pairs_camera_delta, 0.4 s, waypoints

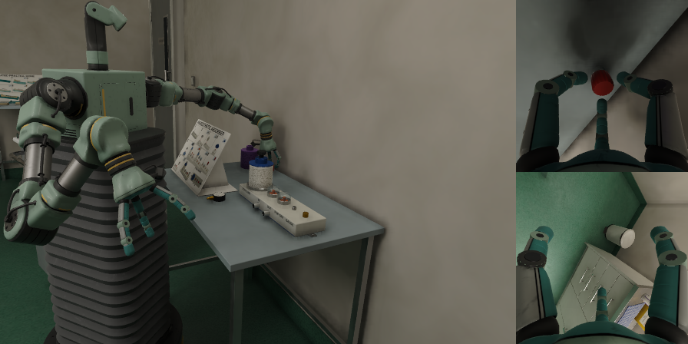R -222 130 766, 45 89 7, 46 -17 -87, 142, tips 0 -82 147, 71 41 147, -71 41 147. L 67 -36 1840, 15 91 39, 2 -39 92, 50, tips 0 33 146, 28 -16 146, -28 -16 146. Base. Camera 547, 5 -96 -29

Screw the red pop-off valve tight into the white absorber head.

R: position x=+0 y=+0 z=+0 rotation rx=+0.1 ry=+0.0 rz=-0.1 thumb thumb_x=+0 thumb_y=+0 thumb_z=+0 index index_x=+0 index_y=+0 index_z=+0 middle middle_x=+0 middle_y=+0 middle_z=+0 | L: position x=+0 y=+7 z=+2 rotation rx=+0.0 ry=+0.0 rz=-0.1 grip=-7 thumb thumb_x=+0 thumb_y=-5 thumb_z=+0 index index_x=-3 index_y=+2 index_z=+0 middle middle_x=+3 middle_y=+2 middle_z=+0 | base forward=+0 left=+0 turn_left=+0.0
